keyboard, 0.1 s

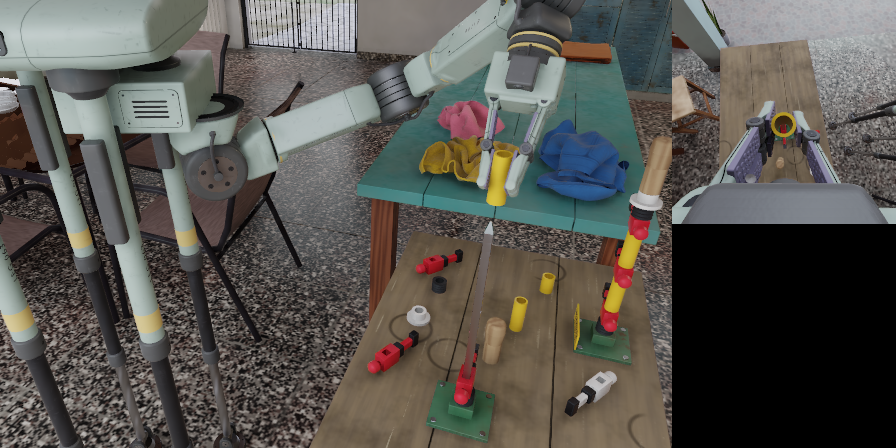R 196 296 593, -29 79 -54, -88 0 47, 21. Base. Camera 697, -1 52 85, 100 2 0

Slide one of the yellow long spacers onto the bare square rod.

> a2 f2 s5 x21
